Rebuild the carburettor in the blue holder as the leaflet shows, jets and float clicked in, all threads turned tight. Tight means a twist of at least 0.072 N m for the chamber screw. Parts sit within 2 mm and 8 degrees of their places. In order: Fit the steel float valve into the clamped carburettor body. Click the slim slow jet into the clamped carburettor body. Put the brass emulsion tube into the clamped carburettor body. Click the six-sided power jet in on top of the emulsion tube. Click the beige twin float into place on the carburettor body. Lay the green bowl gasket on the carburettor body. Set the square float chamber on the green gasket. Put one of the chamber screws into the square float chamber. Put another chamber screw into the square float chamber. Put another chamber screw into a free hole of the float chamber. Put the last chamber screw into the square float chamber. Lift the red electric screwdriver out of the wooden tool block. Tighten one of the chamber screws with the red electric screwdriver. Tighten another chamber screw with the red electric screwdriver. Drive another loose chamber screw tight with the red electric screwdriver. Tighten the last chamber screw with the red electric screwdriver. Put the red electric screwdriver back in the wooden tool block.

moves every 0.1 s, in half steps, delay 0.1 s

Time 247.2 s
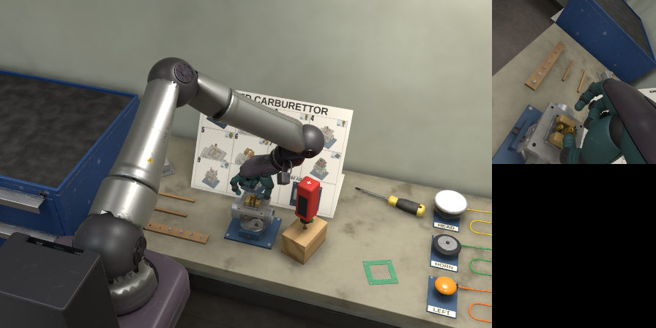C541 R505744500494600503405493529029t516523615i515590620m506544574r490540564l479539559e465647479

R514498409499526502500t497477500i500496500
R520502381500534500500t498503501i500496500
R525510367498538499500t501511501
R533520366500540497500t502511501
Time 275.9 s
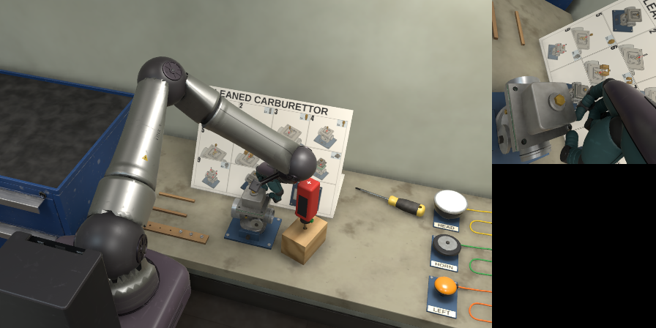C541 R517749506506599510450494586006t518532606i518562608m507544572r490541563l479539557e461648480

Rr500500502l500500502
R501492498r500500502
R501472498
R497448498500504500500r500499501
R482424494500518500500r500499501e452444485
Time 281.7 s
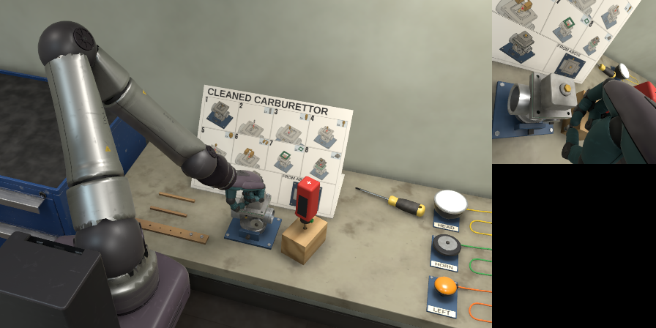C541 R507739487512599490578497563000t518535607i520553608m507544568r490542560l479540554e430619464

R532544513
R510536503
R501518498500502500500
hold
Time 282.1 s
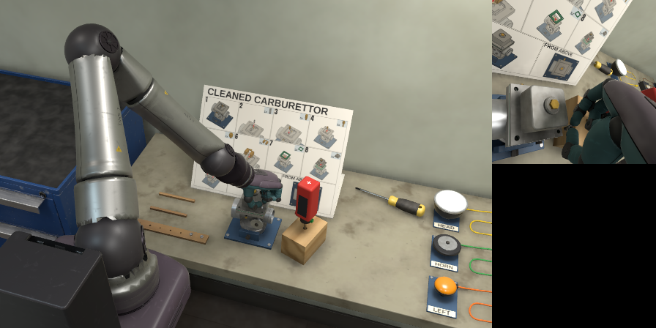C541 R513745490512599489580497560000t518535607i520553608m507544568r490542560l479540554e433625470

hold
Rt500503498i500498499r500500501
R501498498
hold
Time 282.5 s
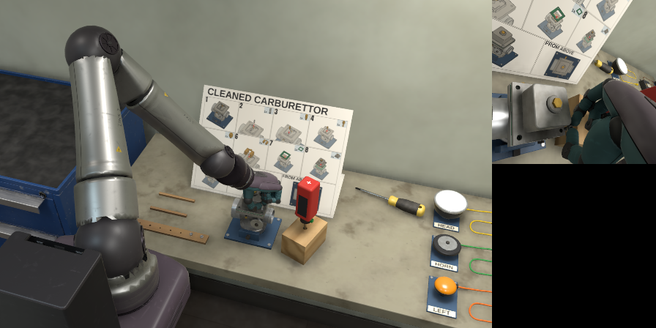C541 R513745490512599489580497559000t517535607i519553608m507544568r490542560l479540554e433626470

R501500498
R502504497498500506500
R504510498493500513500
R505510496493500513500
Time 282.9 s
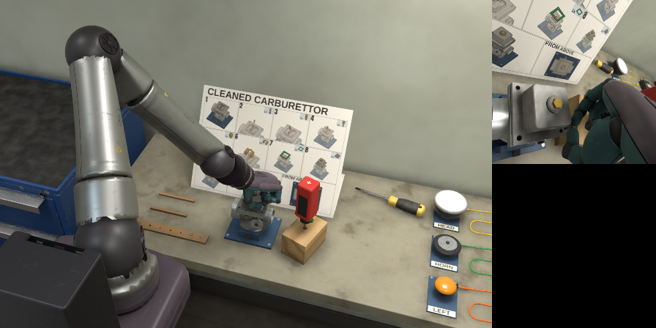C541 R513746490511599488580498559000t517535607i519553608m507544568r490542561l479540554e436624469

hold
R502504497
hold
R500504500
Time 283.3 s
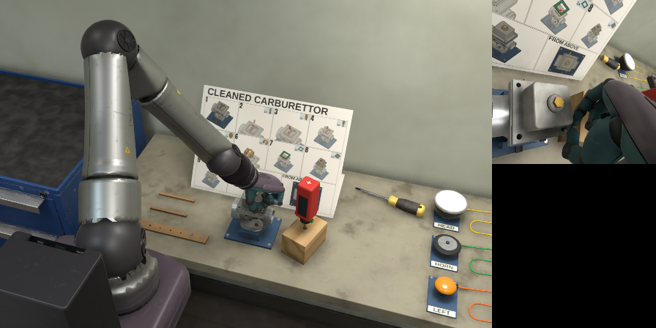C541 R514747490506599486580504559000t517535607i519553608m507544568r490542561l479540554e441622468

R501504498
R501504498
hold
R500504497
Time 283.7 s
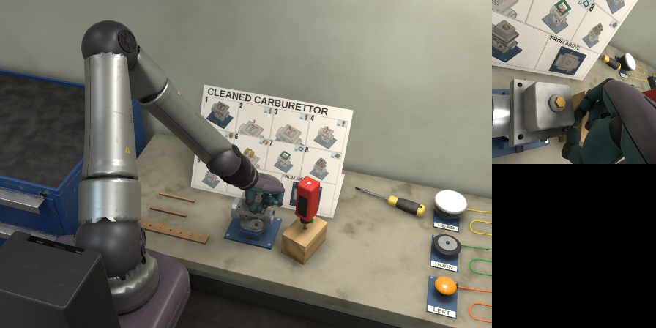C541 R514748490506599486580504559000t517535607i519553608m507544568r490542561l479540554e441623469

hold
R501504498
R501502498
R501502498
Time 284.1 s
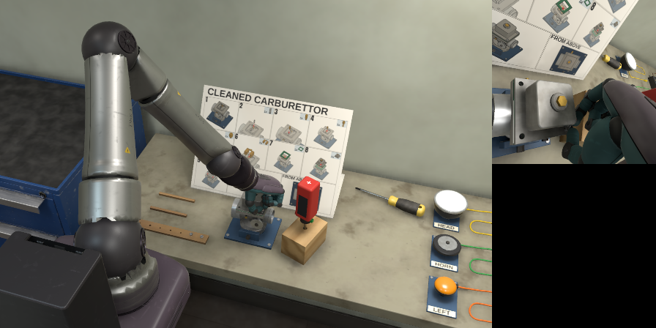C541 R513748490506599486580504559000t517535607i519553608m507544568r490542561l479540554e441624469

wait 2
Rt500503499
Rt500501500i500499500
Rt500498500i500502500
Rt500496501i499504500
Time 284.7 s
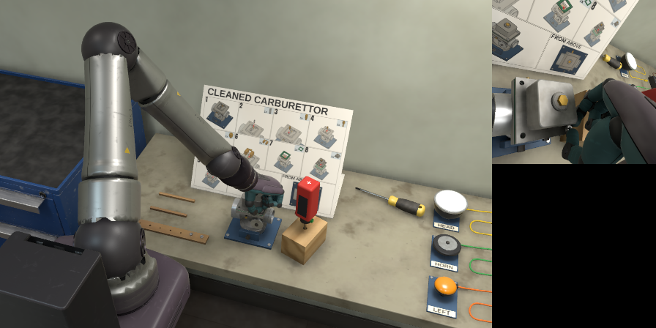C541 R513749490506599486580504559000t517533607i519552607m507544568r490542561l479540554e441624469

Rt500494499i499509500m500500501l500500501
Rt500498499i499508500m500500502r500500502l500500502
Rt500502499m500499503r500498503l500499503
Rm499500505r500498503
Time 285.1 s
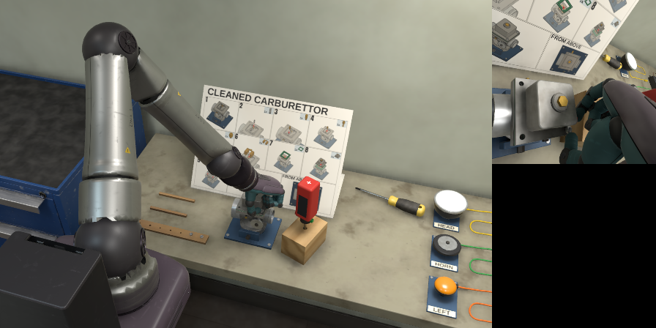C541 R513749490506599486580504559007t517530606i518561607m507543570r490541562l478540556e441624469

Rr500499503l501499502
Rl500500502
R501492498
R501472498m500500501
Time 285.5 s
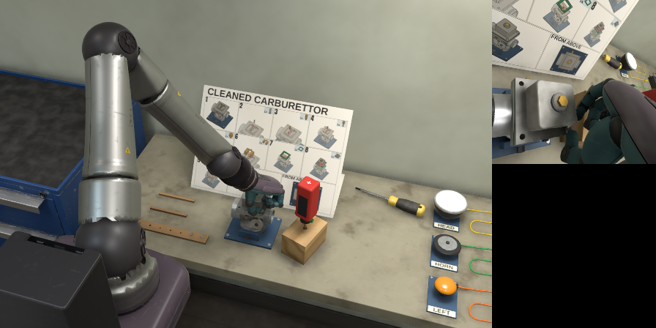C541 R513749490506599486580504559006t517532606i518562607m506544574r490540565l478539559e441624469

R492452497500498500500
R467436498498492499500r500500501
R437438499498486496500
R400460502499480494500
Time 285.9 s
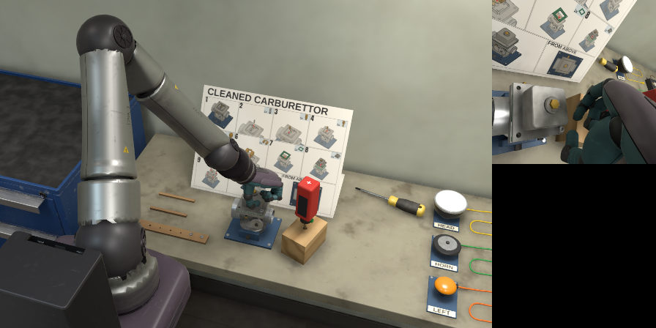C541 R510740490507599486578503562006t517532606i518562607m506543574r490540566l478539559e438616463

R377492502497478493500
R364524503497476493500
R364546503499476492500e338570491
R372566503499476492500e337596493
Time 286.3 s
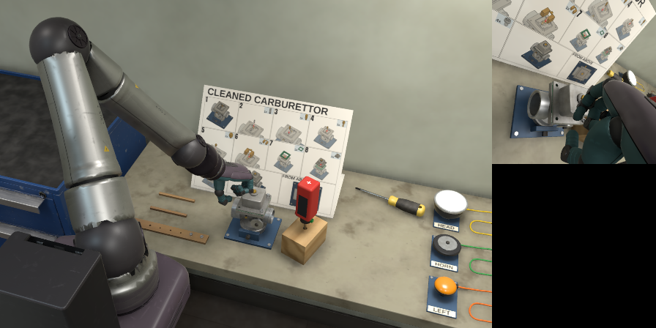C541 R490741491513598485570501571006t517532606i518562607m506543574r490540566l478539559e416619459

R383582502499476492500
R404600500500478493500
R424612499500478493500
R451612499500480493500
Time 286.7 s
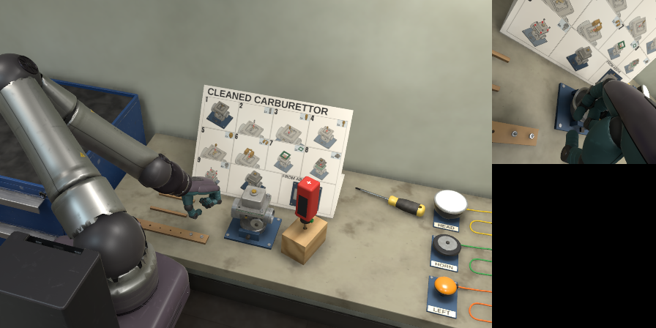C541 R473756492519597487560499580006t517532606i518562607m506543574r490540566l478539559e393639459

R471598499501482496500
R488564496
hold
R500508497500498500500
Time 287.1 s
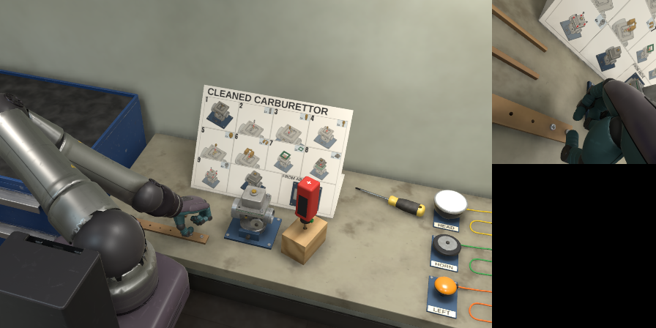C541 R469769492522597489554497584006t517532606i518562607m506543574r490540566l478539559e385656459

R501500498
hold
hold
R494510501
R488524506
